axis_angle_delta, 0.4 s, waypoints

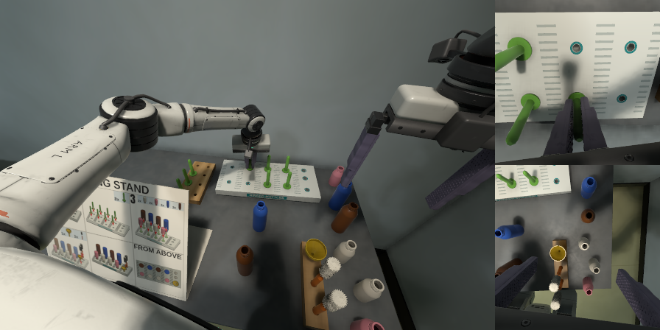R 416 -141 313, 0 0 -100, 0 -100 0, 128. L 646 200 51, 23 10 -97, -37 93 0, 12. Base. Head 20 44. Camera 145 28 561, 68 25 -69, 34 -94 0

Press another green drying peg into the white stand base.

right position: 0.1 0.0 0.0; rotation: -0.13 0.99 -0.01 0.1
left position: 0.0 0.0 0.2; rotation: -0.54 0.80 -0.25 0.2; gripper: 2.9
base: 0.0 0.0 0.0
head: -0.1 0.0
